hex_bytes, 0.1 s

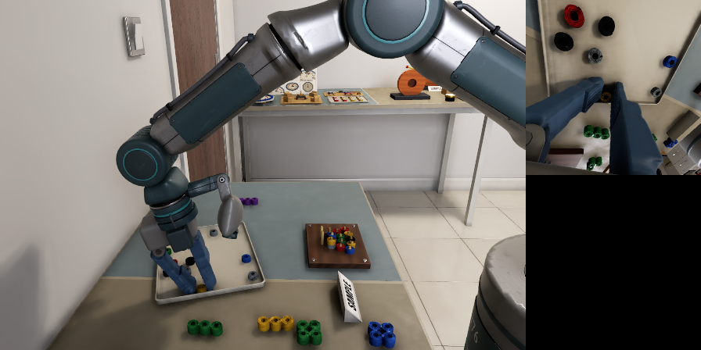R -113 417 536, 25 97 3, 96 -25 14, 17. Base. Camera 432, -1 38 93, 100 3 0

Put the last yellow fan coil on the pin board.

8018117B8800800800DD8800800800
